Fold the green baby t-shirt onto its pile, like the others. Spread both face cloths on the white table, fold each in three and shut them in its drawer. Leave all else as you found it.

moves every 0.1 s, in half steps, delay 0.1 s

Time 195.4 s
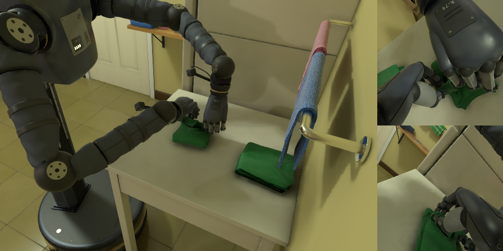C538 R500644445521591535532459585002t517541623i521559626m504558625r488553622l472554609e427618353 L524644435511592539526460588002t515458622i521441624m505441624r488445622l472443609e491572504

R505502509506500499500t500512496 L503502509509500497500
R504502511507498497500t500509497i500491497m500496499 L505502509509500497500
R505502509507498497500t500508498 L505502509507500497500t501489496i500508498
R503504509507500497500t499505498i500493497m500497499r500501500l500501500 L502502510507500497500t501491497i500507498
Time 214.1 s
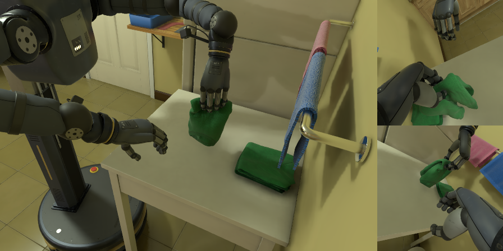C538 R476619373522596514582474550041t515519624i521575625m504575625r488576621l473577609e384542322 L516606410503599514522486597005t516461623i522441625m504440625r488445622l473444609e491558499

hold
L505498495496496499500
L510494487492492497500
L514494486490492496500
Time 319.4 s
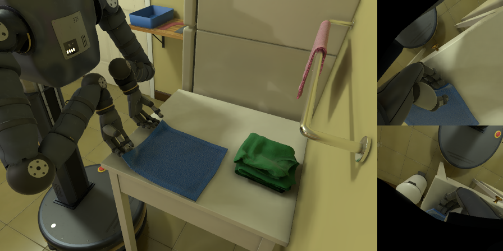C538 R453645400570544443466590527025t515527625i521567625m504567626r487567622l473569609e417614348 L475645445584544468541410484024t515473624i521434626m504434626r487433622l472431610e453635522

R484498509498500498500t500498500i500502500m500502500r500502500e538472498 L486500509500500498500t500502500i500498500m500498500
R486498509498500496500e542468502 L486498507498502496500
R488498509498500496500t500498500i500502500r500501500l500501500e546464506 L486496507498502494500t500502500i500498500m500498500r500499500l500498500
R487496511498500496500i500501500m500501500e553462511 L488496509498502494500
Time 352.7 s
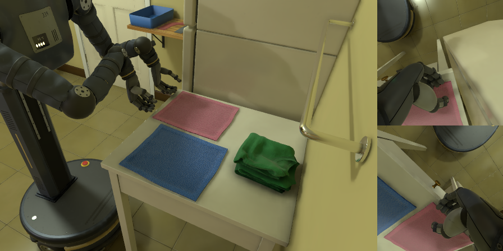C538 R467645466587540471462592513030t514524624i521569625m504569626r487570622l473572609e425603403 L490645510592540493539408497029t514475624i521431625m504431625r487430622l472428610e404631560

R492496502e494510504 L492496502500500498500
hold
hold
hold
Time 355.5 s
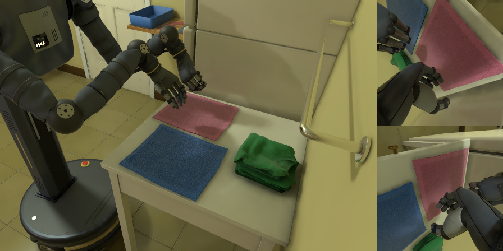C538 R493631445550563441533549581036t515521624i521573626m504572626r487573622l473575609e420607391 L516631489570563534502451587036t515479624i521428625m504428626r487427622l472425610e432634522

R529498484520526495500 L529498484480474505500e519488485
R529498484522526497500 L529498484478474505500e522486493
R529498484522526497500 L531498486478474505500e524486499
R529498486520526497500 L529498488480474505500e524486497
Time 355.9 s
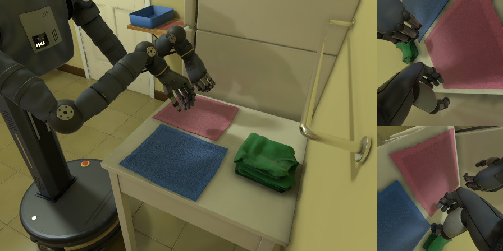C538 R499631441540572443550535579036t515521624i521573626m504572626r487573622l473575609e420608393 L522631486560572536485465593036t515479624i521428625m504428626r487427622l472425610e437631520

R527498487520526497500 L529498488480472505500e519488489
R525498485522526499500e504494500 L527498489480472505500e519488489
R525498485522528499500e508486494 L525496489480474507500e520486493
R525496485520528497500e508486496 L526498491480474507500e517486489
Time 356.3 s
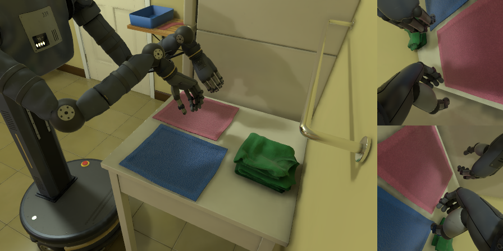C538 R505631438530580448566522572036t515521624i521573626m504572626r487573622l473575609e421607394 L528631484548580536467478592036t515479624i521428625m504428626r487427622l472425610e442628518

R523500489520526499500e508488498 L528500491480474507500e518488491
R523502489520526499500e510486495 L526502493480472507500e518488497
R525504489520528499500e510482493 L526504495480472507500e514488493
R524508491520528499500e510480495 L526506495482472507500e512488493
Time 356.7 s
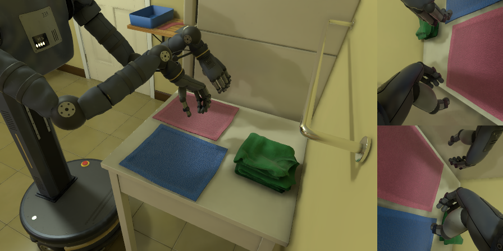C538 R510631436520587456580511559036t515521624i521573626m504572626r487573622l473575609e423604393 L534631482536587533449489585036t515479624i521428625m504428626r487427622l472425610e445625516

R524508493520528499500e510482497 L524508495482472507500e514488497
R524510493520528501500e510482499 L526510495482472507500e512490495
R526512493520528501500e510482501 L526512495480474507500e512490495
R524514493520528499500e510484501 L524514497480474507500e512488499
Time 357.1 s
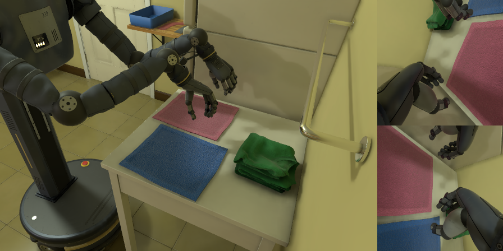C538 R515634435511594467591504541036t515521624i521573626m504572626r487573622l473575609e425600393 L539634480524593526433497574036t515479624i521428625m504428626r487427622l472425610e449622515

R524516497520528499500e510484503 L524514499482472507500e512488497
R524516497520526501500e510482507 L524516499482472509500e512488497
R524518497520526501500e511484509 L524518499482472509500e514486499
R524518495520528501500e511484511 L524518499484472509500e512488495
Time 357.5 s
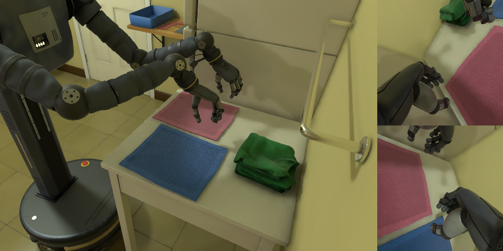C538 R520637434505598479598499521036t515521624i521573626m504572626r487573622l473575609e428596394 L544637480513598517419501558036t515479624i521428625m504428626r487427622l472425610e452619515

R522518497518530501500e511484515 L522518499484472509500e509490487
R522518497518528501500e511482517 L522518499482472507500e510490491
R520520499520528503500e511482519 L522520501482470507500e512486499
R520518499518526501500e511482521 L520518503484472509500e512486497
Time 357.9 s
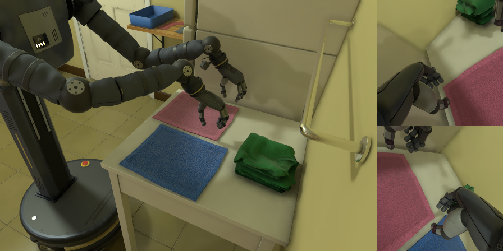C538 R525642434501600493600499499036t515521624i521573626m504572626r487573622l473575609e430592398 L548642479504600506408501539036t515479624i521428625m504428626r487427622l472425610e454616513

R514510499510516499500 L512510501490484507500
L504504500
hold
R498498498500500500500
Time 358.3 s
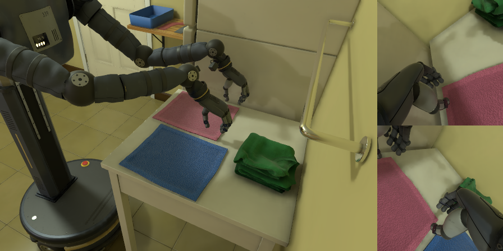C538 R528644434500600500599500489036t515521624i521573626m504572626r487573622l473575609e431591400 L551644479500600500404500529036t515479624i521428625m504428626r487427622l472425610e455615512

hold
hold
R500508502 L500506500
R498514502500502500500e502498502 L500512500
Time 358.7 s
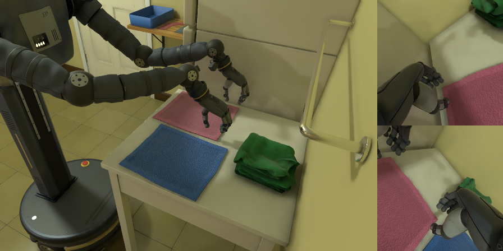C538 R527644434500600500599500489036t515521624i521573626m504572626r487573622l473575609e431591400 L551644479500600500404500530036t515479624i521428625m504428626r487427622l472425610e455615512

R496518502e504496500 L498518502
R498518502500504500500e502498506 L498522502502502498500r500501500
R498522504e500500508 L500524502
R498522504500502500500e500502508 L500524500500502500500
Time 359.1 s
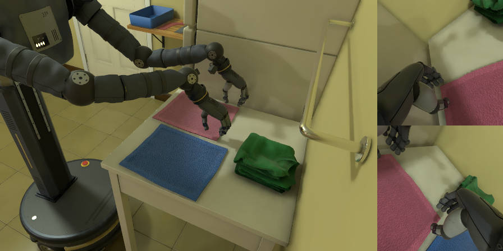C538 R527648435500600500599500487036t515521624i521573626m504572626r487573622l473575609e431590401 L551648479501600501405500530036t515479624i521428625m504428626r487427622l472425610e454616513

R500518502498502500500e500500508 L500520500
R498514502e502498508 L500514500
R498508502500502500500 L500508502
hold
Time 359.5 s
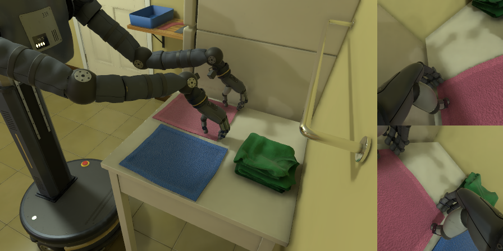C538 R527652435500600499599500486036t515521624i521573626m504572626r487573622l473575609e431590403 L551652479500600500405500531036t515479624i521428625m504428626r487428622l472425610e453617513

hold
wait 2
R500502500 L500502500
R500504500
R500504500
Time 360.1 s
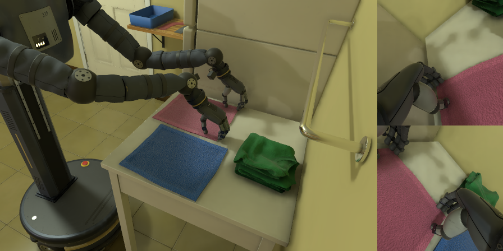C538 R527653435500600500599500485036t515521624i521573626m504572626r487573622l473575609e431590403 L551652479501600500405500531036t515479624i521428625m504428625r487428622l472425610e453617513

R500504498 L500502500
L500504500
R500504500
Ri500499500 Lt500499500
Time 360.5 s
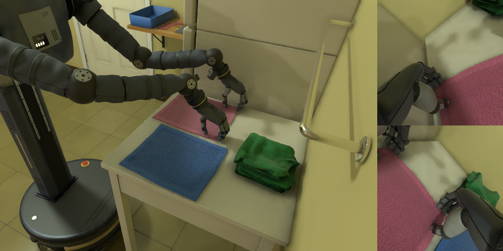C538 R527653435500600500599500485036t515521624i521573625m504572626r487573622l473575609e431591404 L551653479501600500405501531036t515479624i521428625m504428625r487428622l472425610e453617513

R500506500t500504500i500498500m500498500r500493500l499493500 Lt500497500i500502500m500501500r500506500l500506500
Rt501510498i500495499m500497499 L500504500t501491498i500505499m500503499
Rt501516497i500492499m500495499 Lt501485497i500508499m500505499
Rt501514497i500492499r500497499l500497500 Lt501485497i500508499m500505499r500503500l501503500
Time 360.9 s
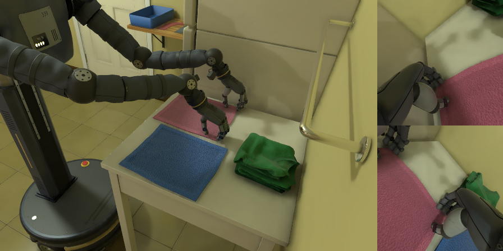C538 R527653435500600500599500485025t516529623i521568625m504569625r487566622l472569609e431591404 L551653479501600500405501531025t516472623i521432625m504430625r487433622l472431610e453617513

R500506498t501510498i500494499m500496499 L500504498t501489498i500506499l501503500
Rt500504499i500496499m500497499r500497500l500497500 Li500505499m500504500r500503500l500504500
Rt500499501i500498500m500497500r500497500l500496500 Lt500500501i500502499r500504500l500504500
Rt499496502i500500501m500499501r500497500 Lt499504501i500500501
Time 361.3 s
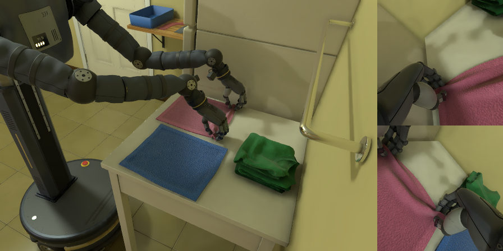C538 R527654435500600500599500485011t516538621i521563624m504565624r487564622l472565609e431591404 L551653479501600500405501531010t516462621i521438624m504436624r487436622l472435610e453617513

R500506500t499495502l500499500 Li500499501m500500501
Rt499494502i500502501m500501501r500501500l500502500 L500504502t499506502i500498501m500498501r500498500l500498500
R498506500t499493502r500503500l500504500 Lt499508502i500497501m500499501r500496500l500496500
Rt499493502i500503501 Lt499508502i500496501
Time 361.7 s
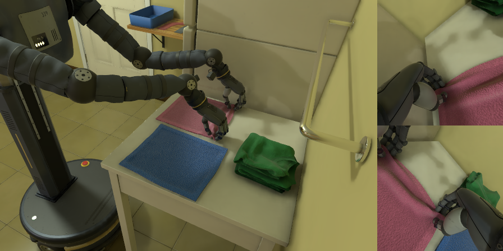C538 R527653435500600500599500485015t515533623i521563625m504565625r487563621l472565609e431591404 L551653479501600500405501531015t515466623i521438624m504435625r487437622l472435610e453617513

Rt500499500i500500501r500496500l500496500 Lt500501501i500499501r500504500l500504500
Rt501507499i500497500m500498500 Lt501492499i500502500m500501500
Rt501512497i500494498m500497499l500495500 Lt501486496i500506498m500503499
Rt501510497 L502506500t501486496i500507498m500504499
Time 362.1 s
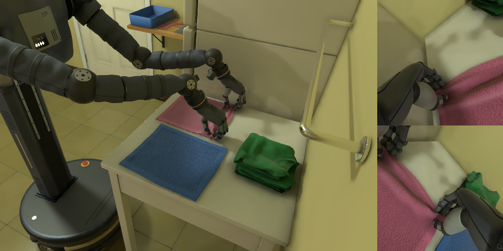C538 R527653435500600500599500485011t516536623i521562625m504563625r487560621l472562609e431591404 L551653479501600500405501531011t516463623i521438625m504436625r487440622l472438610e453617513

Rt501510497i500494498m500497499r500498500l500498500 Lt501490497i500506498r500502500l500502500
hold
Rm500498500 Lm500502500
Rt500507498i499495499m500498500l500499500 Lt501494498i499504499
Rr500499500l500499500 L500506500r500501500l500501500
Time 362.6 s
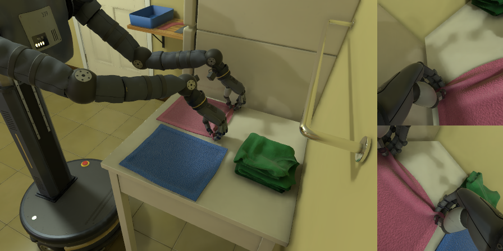C538 R527654435500600500599500485004t516541622i521559624m504561624r487558621l472560609e431591404 L551653479501600500405501531003t516458622i521441624m504439624r487442622l472440610e453617513

R500508500t500508497i499494499m500498500 Li500505499m500502500
R500508498m500498500r500499500l500498500 Li500505499
Ri500494498m500498500r500499500 Lt501493498r500501500
Rt501509497i500493498m500497500r500499500 Lm500503500l500501500
L500508502m500503499
R498506498r500499500 Lt501492497i500506498r500501500l500502500
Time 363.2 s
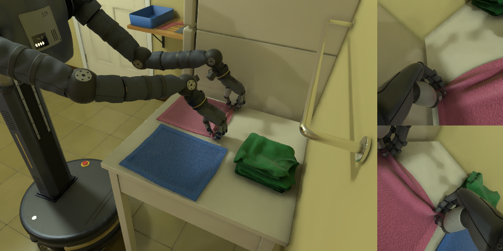C538 R527653435500600500599500485003t516541622i521559625m504559624r487556621l472558609e431591404 L551653479501600500405501531002t516458622i521441624m504440625r487443622l472441610e453617513

Rr500499500l500499500
R500508498t501510496
Rm501497499r500499500
Ri500493498 L500506500
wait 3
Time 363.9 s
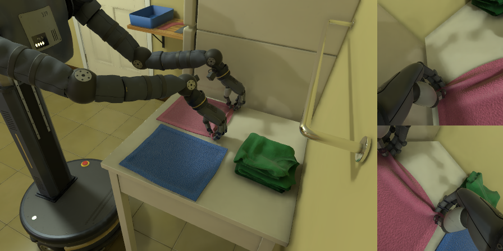C538 R527653435500600500599500485003t516541623i521558625m505559624r487555621l473557609e431591404 L551653479501600500405501531002t516458622i521442624m504441624r487444622l472443610e453617513

L502508500
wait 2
R498500500500500500500 L498500502500502500500
R496492500500500496500 L496494504500502498500
R494486502500500494500e498492470 L494486504498500494500
R490480503500500494500e502486470 L492478504498500494500
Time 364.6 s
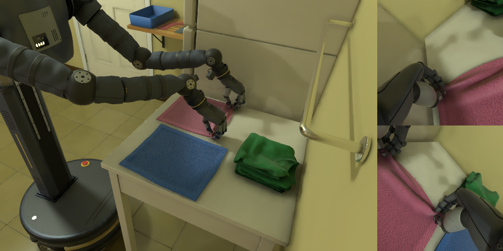C538 R526653435502600500599498485003t516541623i521559625m505558624r487555621l473557609e431591400 L550652480502600500405502532002t516458622i521442624m504441624r487444622l472443610e452619514

R488476503500500494500 L490476507498500494500
R486476505500500492500l500499500 L490476507498500492500
R486476505498498492500 L488478509495500490500
R484476505497498490500i499492498 L487476511495500490500
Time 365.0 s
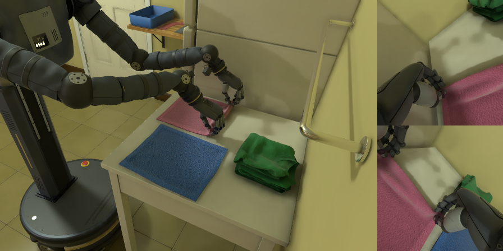C538 R524647436508600499599492485003t516541623i521559625m505558625r487555621l473557609e430589393 L548647481508600498405508532002t516458622i521441624m504441624r487444622l472443610e449622517

R480474507499498486500 L481474513495498488500
R476474509499498484500 L477474513495496484500
R472478509497498484500r500499500 L475478513495496482500
R471486512497500482500t500511496 L475484515495496482500
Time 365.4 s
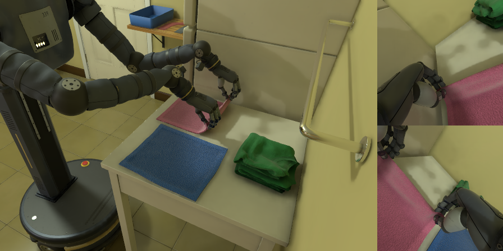C538 R520642438519598498597481487003t516541623i521559625m505558625r487555621l473556609e428591386 L544642483518598494406519529002t516458622i521441624m504440624r487444622l472443610e442628520

R469496514497498482500 L473494517495498482500
R469506514497498482500 L471504518495498482500
R469510514499498482500 L469512518495498482500
R469514514499498482500i500491497m500497499 L471514516495498482500
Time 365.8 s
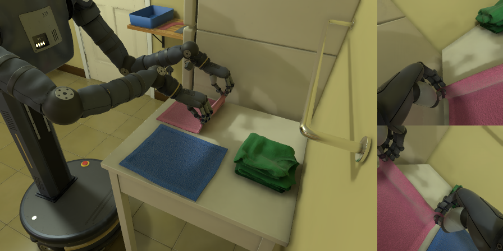C538 R515641441531595496594469489002t516541623i521559626m505559625r487554621l473556609e425594383 L539641486530595492409531527002t516458622i521441624m504440624r487444622l472443610e434632524

R473516511497498484500 L475516513495498486500
R477518511497500488500 L479518511495498488500r500501500
R480518509500500492500 L483520511497498490500
R484520509500500492500 L485520511498498492500
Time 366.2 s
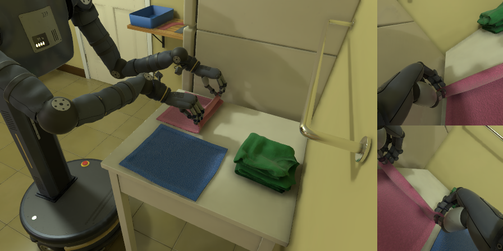C538 R509644444543590495590457490002t517541623i521559626m505559625r487554621l473556609e421601382 L533644489542590488413543524002t516458622i521441624m504440624r487444622l472443610e421638527

R486522507500500492500l500499500 L486520509498498492500
R488520507500500492500 L488520507500500492500m500503499
R488518505500500494500 L490520505500500494500
R492516502500500496500 L492516504498498496500
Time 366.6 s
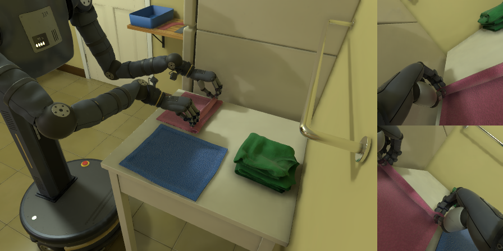C538 R506649445548588495587452490002t517542623i521559626m505559625r487554621l473555609e418605382 L531648491547588488415548523002t516458622i521441624m504440625r487445622l472443610e415640529

R494510500 L496510502
hold
R500500500
hold
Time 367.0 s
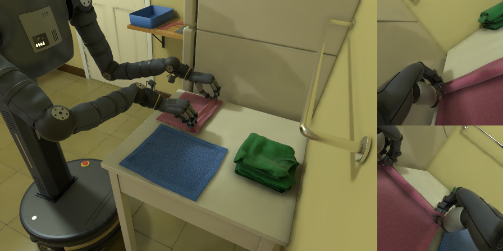C538 R505650446549587495586451490002t517542622i521559626m505559625r487554621l473555609e418606383 L530650491548587487416549522002t516458622i521441624m504440625r487445622l472443610e413640528

R502498500 L500498500
R508488496500500504500 L508490496502502504500
R516478491501500510500 L516480491504502508500
R521478489501502512500 L520478491505500512500
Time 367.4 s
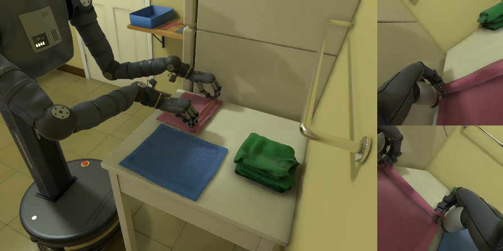C538 R506649445547588495587453490002t517542623i521559626m505559625r487554621l473555609e418605383 L531649491546588488415547523002t516458622i521441624m504440625r487445622l472443610e415640528

R521480489501502512500e518472501 L521482489503500512500
R521486489501502512500 L521486489503502512500
R523490489501502512500 L521490487503502512500
R525494487503502516500 L525494487505502514500
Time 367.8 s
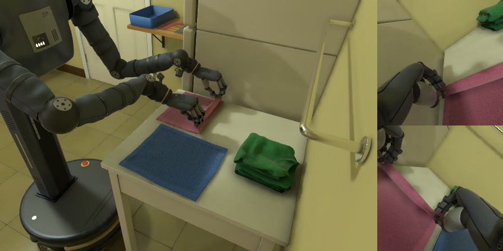C538 R512645443537593495592462488002t517541623i521559626m505559625r487554621l473555609e422599383 L536645488537593490411538525002t516458622i521441624m504441625r487445622l472443610e426636526

R529496486503500518500 L527498485505502516500
R531500486501500518500 L529500484505502518500
R531500484501502518500 L531500484505504518500
R529500486503502518500 L531498484505504518500
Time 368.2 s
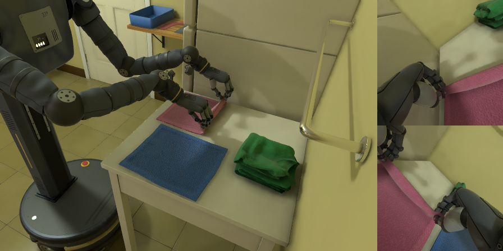C538 R517645440526596496596474487002t517541623i521559625m505559625r487554621l473555609e425596386 L541645485526596493408527527002t516458622i521441624m504441624r487445622l472443610e434632523

R527502487503502518500 L527502485505502518500
R527506487503500516500 L525508485505502516500
R525514487503500514500 L523512487505502514500
R523518489503500514500 L523518487505502514500
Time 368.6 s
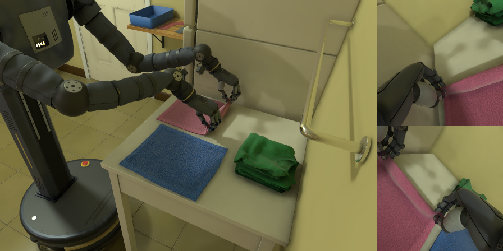C538 R523647437512599498598488486003t516541623i521558625m505558625r487554621l473555609e429592393 L547647482512599497406512531002t516458622i521442624m504441624r487445622l472443610e447623518

R524522491501500516500 L521522487505500514500
R520520493501500514500 L517520489505500514500
R512516495501500512500 L512518493505502512500
R506512496m500497499 L506512496
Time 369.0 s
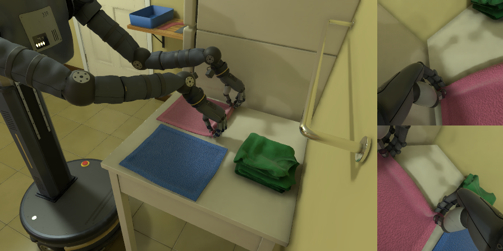C538 R527651435501600499599499486003t516541623i521558625m505558625r487554621l473555609e431590402 L551651479501600500405501532002t516458622i521442624m504441624r487445622l472443610e453617513

R504508496r500499500 L502508498
L502504498
R504502498 L504502498
Rt500508497i499494498m500498499r500501500l500501500 L506500498
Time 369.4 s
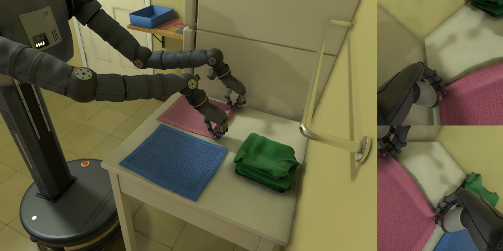C538 R528652435500600499599500486002t516540623i521558625m504558625r487553621l473555609e432590404 L551653479501600500405501532002t516458622i521442624m504441624r487445622l472443610e454617513

R506500498t499499500i500499499m500501500r500506500l500505500 L506500498i499505499
R506500498t499493501i500502500m500503500r500508500l500506500 L504500498t500496499i499504500m500501500r500499500l500499500
R506500496t499491501i500504500m500504500r500508500l500507500 L504500498t499505501i500499500m500498500r500494500l500495500
R506500496t499490501i500505500m500504500r500506500l500506500 L506500498t499510502i500495501m500496501r500492500l500494499
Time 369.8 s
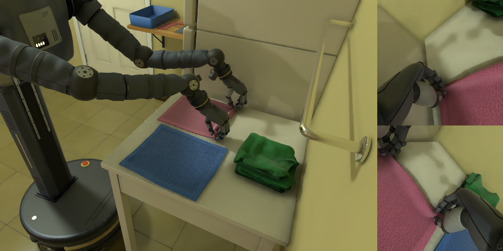C538 R529653434500600499599500486010t516535624i521560625m504561625r487560621l473561609e432589406 L553653478501600500405501532003t516460623i521442625m504441625r487443622l472441610e455615512

R506500496i500505500m500504500r500504500l500506500 L506500496t499511502i500494501m500496501r500493500l501494500
R504500498i500504500m500503500r500504500l500505500 L506500496t499510502i500493501m500495501r500494500l500493500
R504498498t500497500i500504500m500504500r500504500l500505500 L506500498i500494500
R506498498t500497500r500504500 L504502498t500506500i500493500m500496500r500496500l500495500
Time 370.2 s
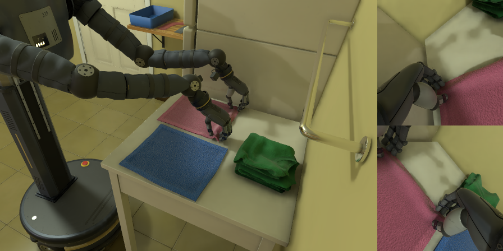C538 R530653433500600499599500486021t515529624i521565625m504564625r487565621l473567609e432589407 L554652478501600500405501532019t515470625i521436625m504436625r487435622l473434609e456614511

R506500498t500496500i500504500m500504500r500504500l500504500 L504502498
Rm500503500r500503500 L504500498t501507499i500493500m500495500r500496500l500496500
R504500498t500496500i500504500m500504500r500504500l500504500 L504500498t501507500i501493500m500495500
Rt500496500i500503500m500503500 Lt500508500i500496500m500493500r500495500l500495500
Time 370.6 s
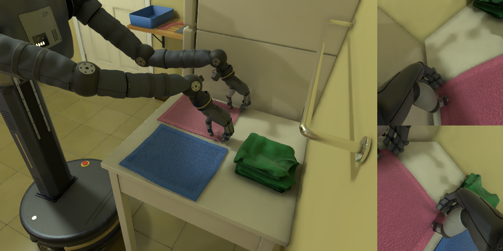C538 R531653433500600499599500486030t515525624i521569625m504569625r487570621l473572609e433588409 L555653477501600500405501532032t515477624i521428625m504431625r487431622l472429609e457613511

Rt500497500 Lt500506500i500500501m500494500l500497500
L500500500i500502500m500496500
Ri500501500m500501500r500501500l499501500 Li500501500m499500500l500499500
R500496500 L500496500t500501500m500502500
